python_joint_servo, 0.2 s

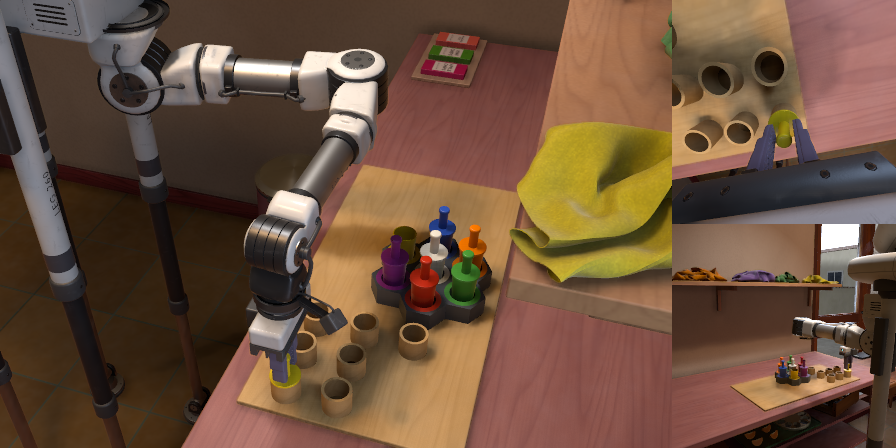R joints -16 92 96 111 90 84 85, 602 -296 70, 0 0 -100, 1 -100 0, 25. Torso joints 663. Base. Camera 895 -938 888, -25 74 -62, 95 32 0
arm.servo_j([-0.275, 1.604, 1.671, 1.931, 1.579, 1.463, 1.481])
arm.gripper.move(0.025)
torso.move(0.663)
base.move(0.000, 0.000, 0.000)

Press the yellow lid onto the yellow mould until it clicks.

arm.servo_j([-0.273, 1.597, 1.682, 1.930, 1.589, 1.456, 1.480])
arm.gripper.move(0.022)
